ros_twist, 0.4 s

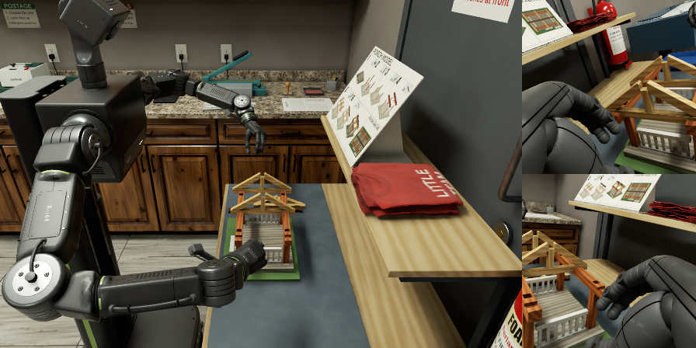R 444 -283 228, -14 64 -76, 77 55 32, 25, tips 12 21 104, 20 58 105, 5 58 105, -8 34 56, -18 33 50. L 454 258 236, -12 -51 -85, -72 63 -28, 31, tips 12 -18 105, 20 -61 106, 5 -61 106, -8 -34 56, -18 -33 50. Base. Camera 481 -918 812, 0 87 -50, 100 0 0

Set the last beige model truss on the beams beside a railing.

right_twist: {linear: {x: -0.001, y: -0.001, z: -0.025}, angular: {x: -0.01, y: 0.00, z: 0.02}}
right_gripper: {position: 0.025}
right_thumb: {thumb_x: 0.000, thumb_y: 0.000, thumb_z: 0.000}
right_index: {index_x: 0.000, index_y: 0.000, index_z: 0.000}
right_middle: {middle_x: 0.000, middle_y: 0.000, middle_z: 0.000}
right_ring: {ring_x: 0.000, ring_y: 0.000, ring_z: 0.000}
right_little: {little_x: 0.000, little_y: 0.000, little_z: 0.000}
left_twist: {linear: {x: 0.084, y: 0.012, z: -0.214}, angular: {x: 0.58, y: -0.21, z: -0.24}}
left_gripper: {position: 0.031}
left_thumb: {thumb_x: 0.000, thumb_y: 0.000, thumb_z: 0.000}
left_index: {index_x: 0.000, index_y: 0.000, index_z: 0.000}
left_middle: {middle_x: 0.000, middle_y: 0.000, middle_z: 0.000}
left_ring: {ring_x: 0.000, ring_y: 0.000, ring_z: 0.000}
left_little: {little_x: 0.000, little_y: 0.000, little_z: 0.000}
cmd_vel: {linear: {x: 0.000, y: 0.000}, angular: {z: 0.000}}
